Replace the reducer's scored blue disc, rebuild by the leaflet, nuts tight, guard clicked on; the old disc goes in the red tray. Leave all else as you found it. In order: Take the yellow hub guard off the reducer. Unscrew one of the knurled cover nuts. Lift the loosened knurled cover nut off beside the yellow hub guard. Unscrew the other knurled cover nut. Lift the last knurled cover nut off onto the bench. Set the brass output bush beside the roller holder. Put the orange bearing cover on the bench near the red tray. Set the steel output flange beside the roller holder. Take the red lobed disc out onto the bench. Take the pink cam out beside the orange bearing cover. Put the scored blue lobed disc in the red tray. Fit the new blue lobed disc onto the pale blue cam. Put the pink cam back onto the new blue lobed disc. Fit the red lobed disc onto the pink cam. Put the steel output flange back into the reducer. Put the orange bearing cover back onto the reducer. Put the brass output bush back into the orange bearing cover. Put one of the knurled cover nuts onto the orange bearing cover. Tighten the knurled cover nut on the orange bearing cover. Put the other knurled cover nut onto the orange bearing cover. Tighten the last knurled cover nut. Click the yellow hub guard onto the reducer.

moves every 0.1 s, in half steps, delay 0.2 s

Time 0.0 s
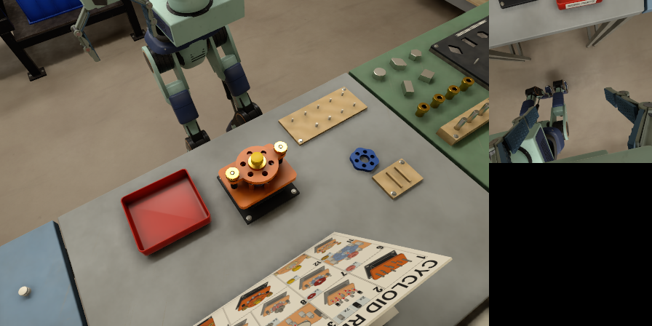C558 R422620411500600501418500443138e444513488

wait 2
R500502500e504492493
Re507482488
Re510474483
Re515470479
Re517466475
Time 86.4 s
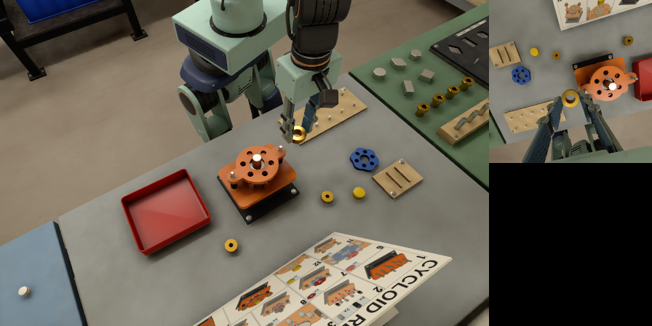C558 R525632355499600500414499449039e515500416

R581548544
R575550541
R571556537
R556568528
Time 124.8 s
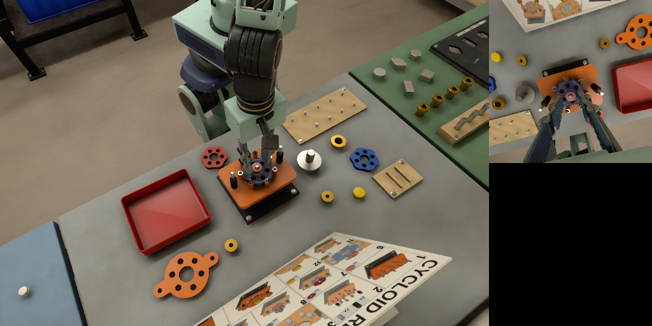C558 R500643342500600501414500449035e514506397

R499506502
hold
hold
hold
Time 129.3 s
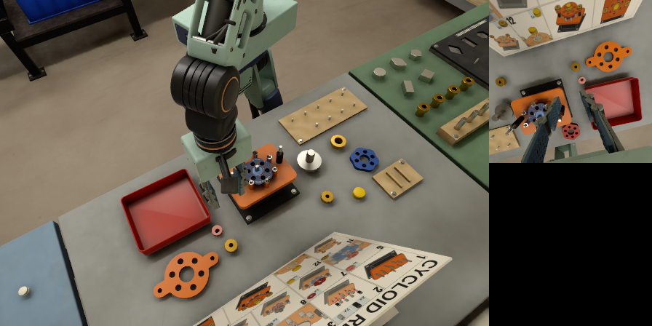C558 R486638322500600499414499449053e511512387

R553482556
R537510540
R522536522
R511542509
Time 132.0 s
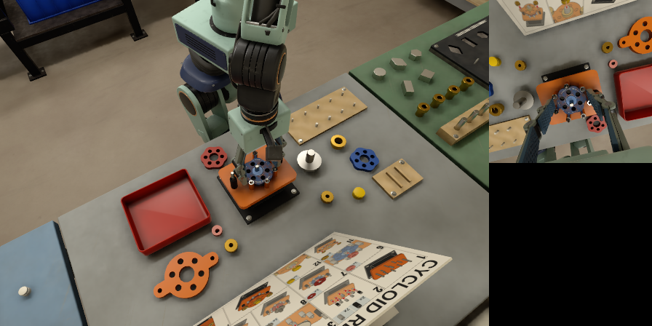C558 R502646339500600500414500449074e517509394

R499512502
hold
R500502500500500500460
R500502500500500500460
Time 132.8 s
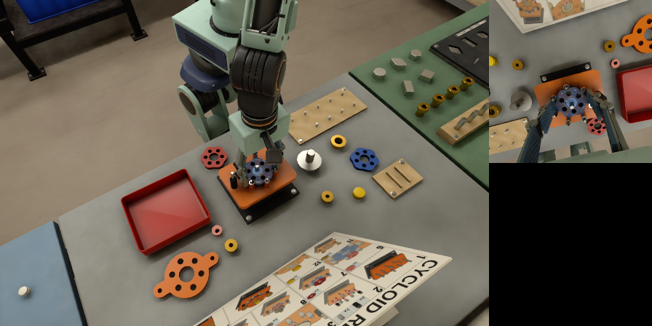C558 R502649339500600500414500449069e517510392

hold
hold
hold
R500494500
R500484500
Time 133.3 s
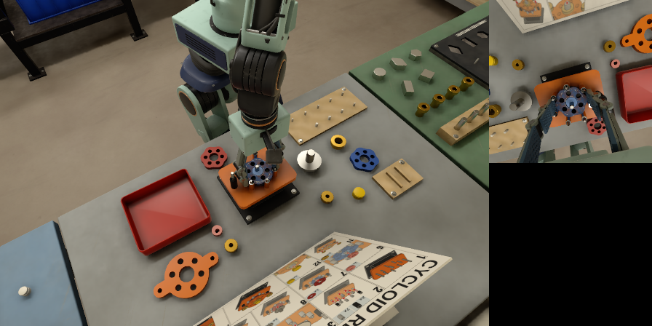C558 R502649339500600500414500448069e517510392

R500474500
R500470500
R499474502
R498482503
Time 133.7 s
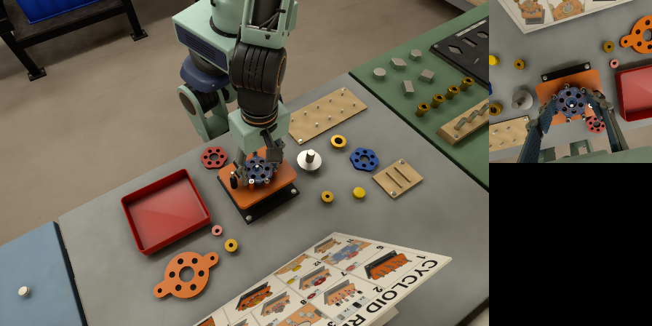C558 R502647339500600501415500448069e516509394

R499484502
R500482500
hold
hold
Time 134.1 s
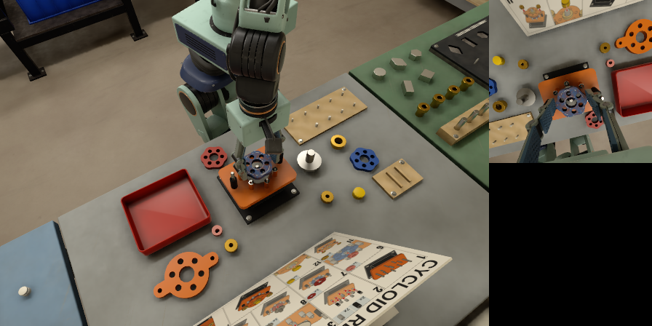C558 R501642340500600500414500449069e515506398

R500500500
hold
R500496500
R500486500
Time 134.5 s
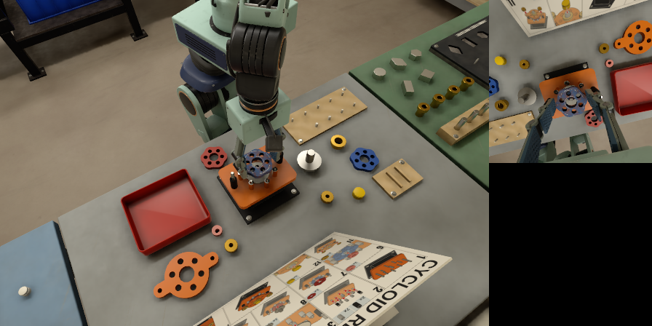C558 R501641340500600500414500448069e515506398

R500472500
R496452500
R488438497
R468454491
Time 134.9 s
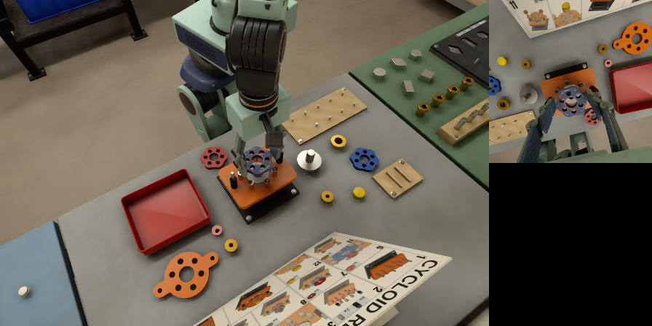C558 R501637340500600500414500449069e514504401

R445480484
R420506474
R406522471
R402528469
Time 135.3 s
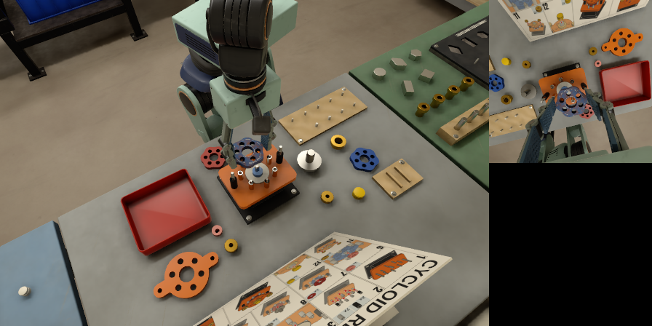C558 R495628338500600500414500448069e509502404

R400526470e480530440
R400526470
R400528470
R403534472
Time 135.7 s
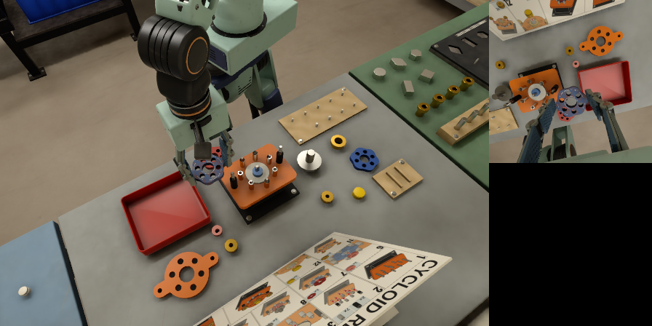C558 R473633331501600501414501448069e505507391

R409544473
R434560478
R460570486
R482556494
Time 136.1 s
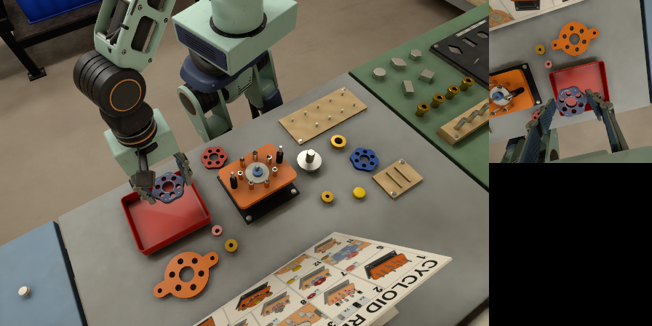C558 R452641324501600501414501448069e496516377

R496536500
R500516500
R502506501
hold
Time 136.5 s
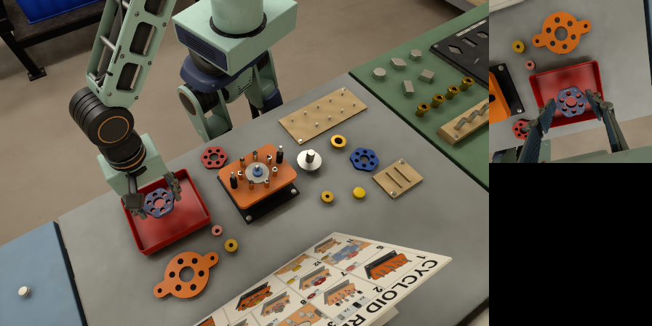C558 R446654323501600500414501449069e491523370

hold
R500506500
R500518500
R500532500
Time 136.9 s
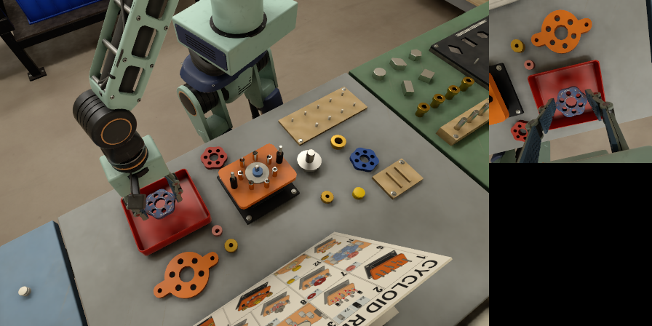C558 R447654323500600500414500449069e491524369

R501540498
R500534500
R498524499499500502500
R500516500e503510490
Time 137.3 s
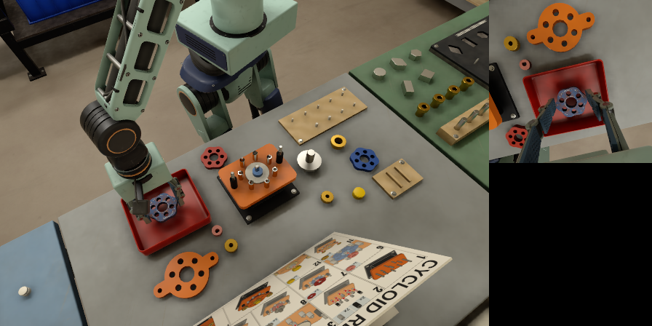C558 R447661323501600500414501448069e489527366

R502512501e504508493
hold
R500502500
hold
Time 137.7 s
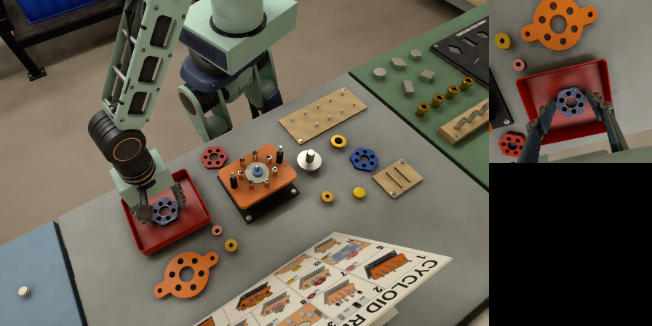C558 R447665323500600500414500448069e489529364

hold
R500502500500500500512
hold
hold
hold
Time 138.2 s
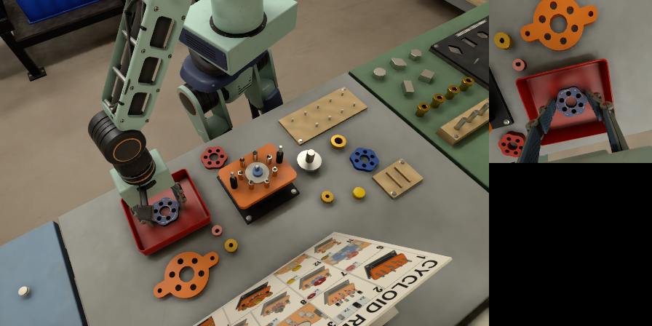C558 R447665323500600500414500448070e489530364

R500494500
R500482500
R502460501
R505438503500498500500
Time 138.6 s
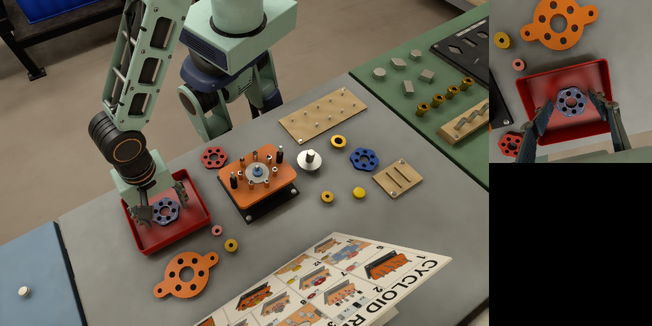C558 R447665323500600500414500448081e489529364

R516420505500496500500
R528410507500494500500
R546414513500494500500
R565428519503496499500e545454558
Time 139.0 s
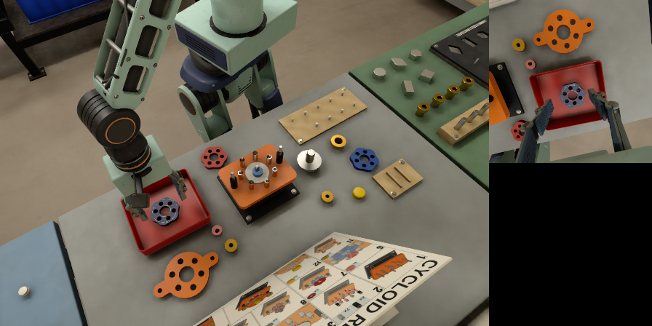C558 R448652323500600500415500447081e492522371

R582446522503496499500e548460558
R594464525502494501500e542466555
R600482528501494498500e539472553
R601494526501496498500e534482545
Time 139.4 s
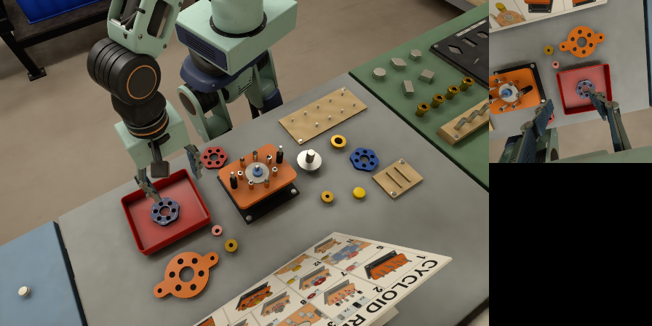C558 R462636327500600499417500444081e500511385

R602500527503496499500e533486540
R601502526503496499500
R601502526501496498500
R602502527501496498500
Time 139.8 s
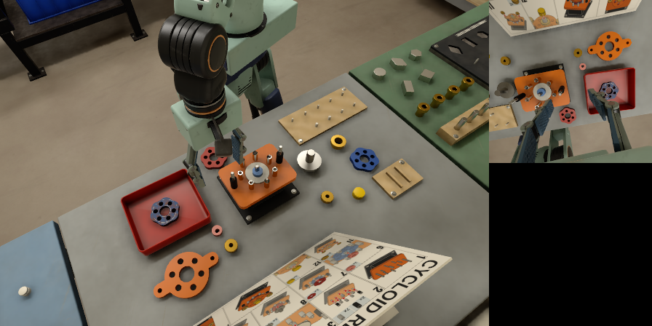C558 R484633333499600500419499441081e509506396

R601502529501496498500
R602502527501496498500
R600502528501496498500
R601502529501496498500
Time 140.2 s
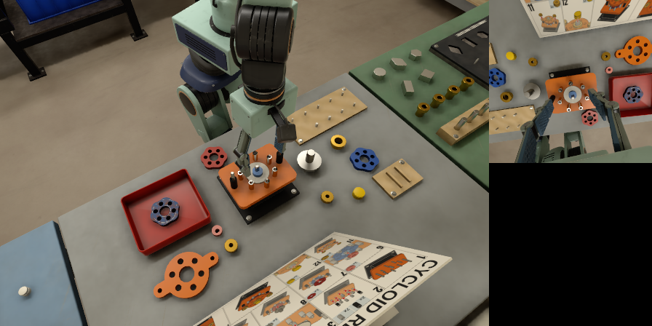C558 R506634339500600500421500439081e514504403

R604502528501496498500
R602502527500496500500
R601500529500494500500e538508522
R600500528e538510522
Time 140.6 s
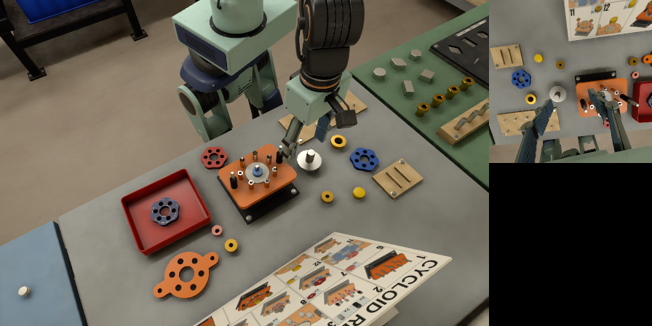C558 R529634345500600500423500436081e520503409

R601506526499496497500e538512515
R601512526499496497500e541516510
R592530525501494498500e547524502
R579554523501494498500
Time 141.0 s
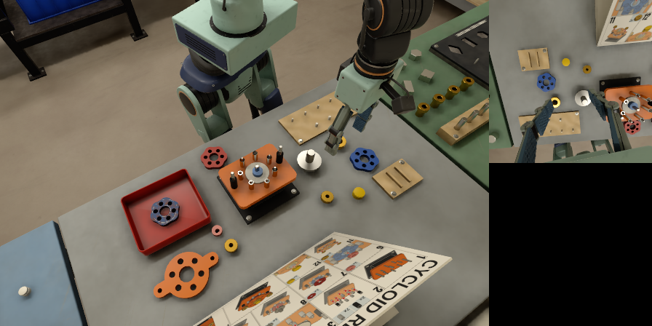C558 R551635351499600500425499434081e529506413

R558572515501496498500
R535580507499496497500
R515570502499496497500
R503550499
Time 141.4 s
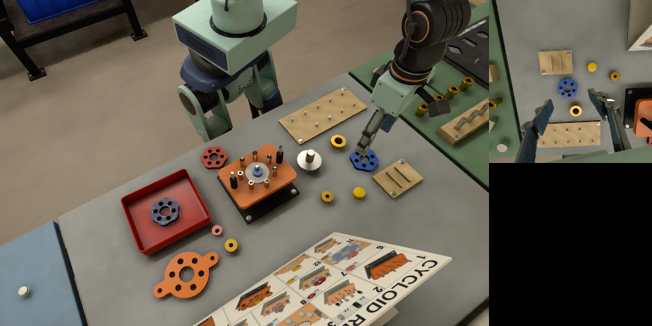C558 R568646356499600500428500431081e541513412

R498534499
R498524499
R500514500
R500506500
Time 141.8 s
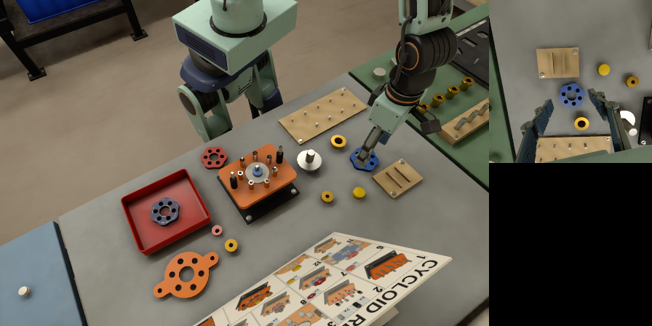C558 R570658357500600500429500430081e547520406

hold
hold
hold
hold
hold
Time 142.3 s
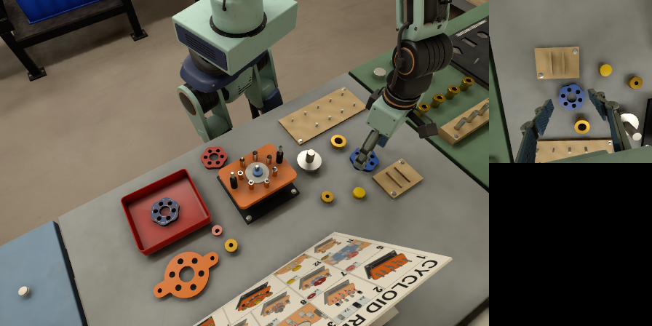C558 R570660357500600500429500430081e547520406

hold
R500506500
R498514499
R498522499
R500524500
R500520500
R501512498500500500460
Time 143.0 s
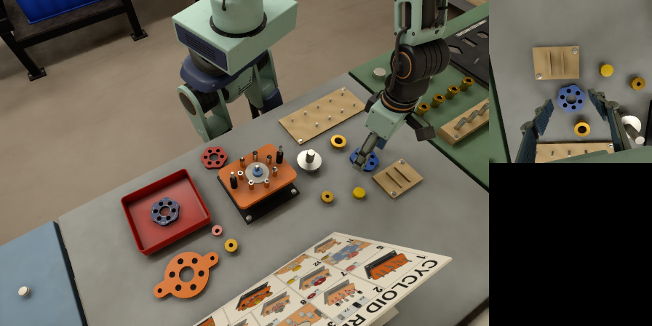C558 R570663357500600500429500430081e548522404

R500506500500500500460
R500504500500500500460
R500502500500500500460
R500502500500500500490
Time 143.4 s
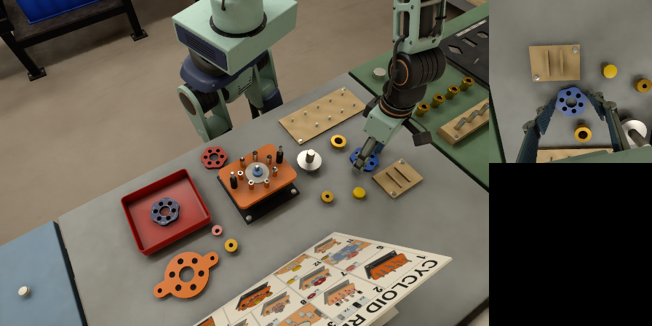C558 R570666357500600500429500430071e549523403

R500502500500500500490
R500502500500500500490
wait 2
R500490500
R498476499
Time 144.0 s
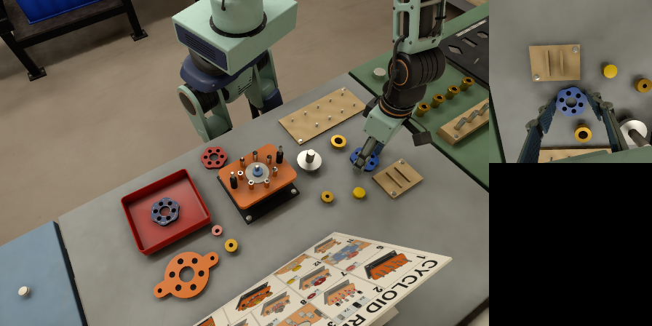C558 R570666357500600500429500430069e549524403

R496456500
R494442499500504500500
R479426497500506500500
R461416491502508501500e457454535
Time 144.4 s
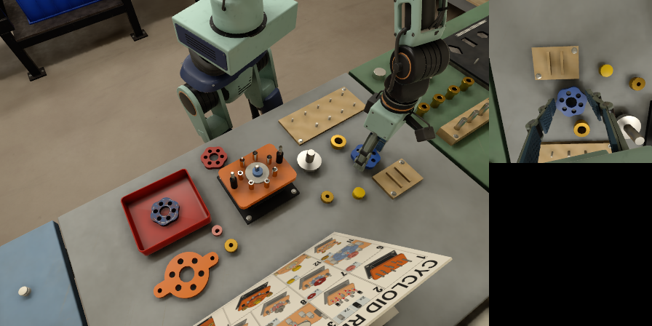C558 R570661356500600500429500430069e546520405

R439424486502510501500
R423442481501510503500
R407460476501508503500
R401472475500508500500
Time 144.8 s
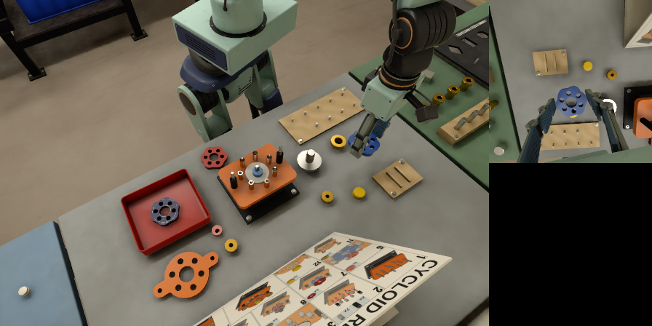C558 R562644354501600500425500434069e537511412

R399476474500508500500
R399478474501508503500
R401480475501508503500
R401480475499506502500
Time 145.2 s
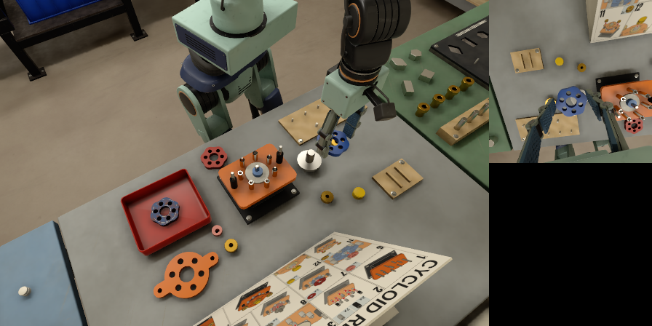C558 R540636349501600500421501439069e525505411

R400478477499506502500
R400480477500508500500
R412490477499508502500
R429504480501506503500
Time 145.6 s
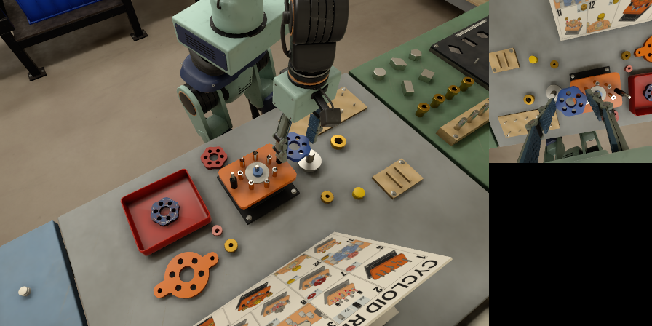C558 R519631344500600500418500443069e516502409

R454524487501506503500e511514469
R478540494
R492544498499502502500
R498538499
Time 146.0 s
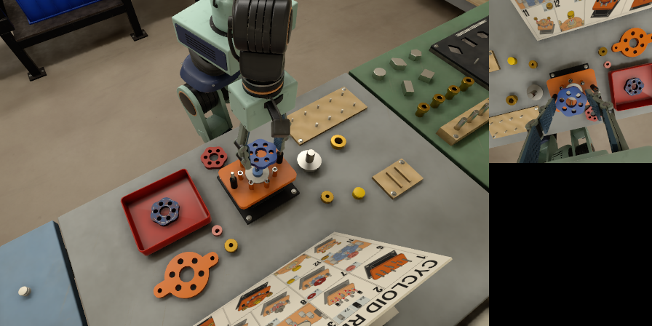C558 R503632339501600500415501448069e513503404

R500528500
R500518500
R500508500
hold
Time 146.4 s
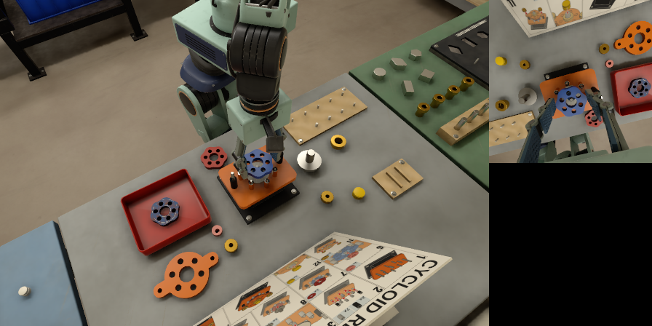C558 R502641339500600500414500448069e516506398

hold
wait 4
R500504500
R500510500
R498512499
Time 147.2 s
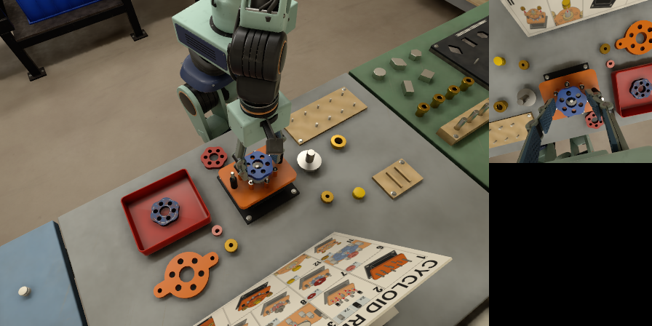C558 R502642339500600500414500448069e516507397

R498510499
R500508500505500503500
R502506501509500505500
R501504498499500506500
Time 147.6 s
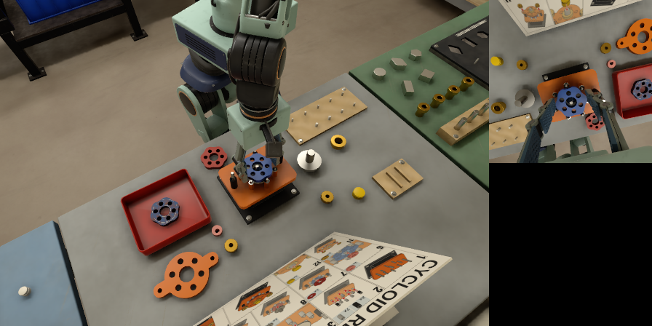C558 R501644339500600500414500448069e516508396

R500502500490500506500
R500502500488500497500
R498504499492500491500
R497502498498500487500
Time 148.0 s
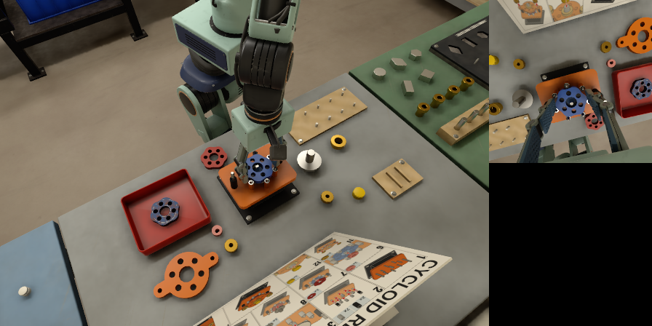C558 R502645339496600500414496448069e519509396

R499502497506500490500
R501504498512502495500
R501504498514502504500
R500506500507500511500
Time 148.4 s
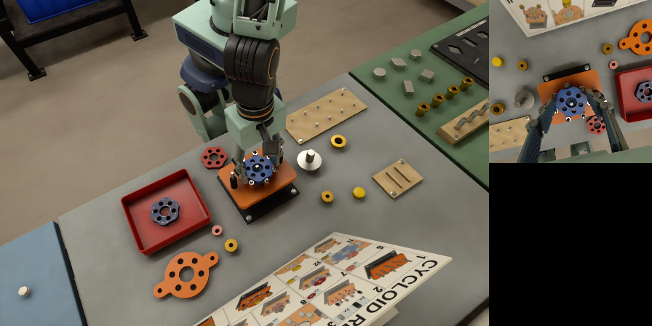C558 R501646339504600498415502448069e514507394

R500506500496500514500
R500506500490502510500
R500506500487500502500
R500504500490500494500
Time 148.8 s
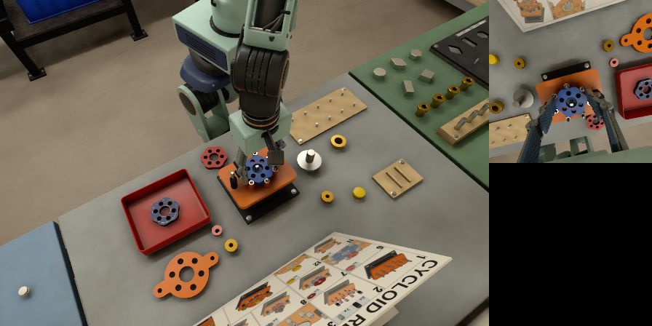C558 R502646339497600503415499448069e518510393

R498502499493502489500
R499502497502502492500
R499504497509500501500
R501504498508500502500
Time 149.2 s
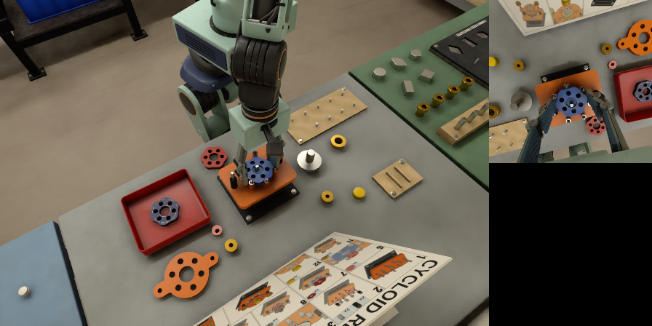C558 R502647339500600495414498448069e515508395

hold
hold
R500504500
R500506500
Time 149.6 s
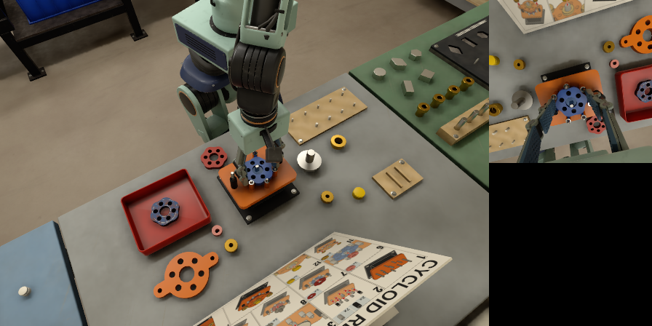C558 R502648339500600500415500448069e516509393

R500508500
R500510500
hold
R500506500
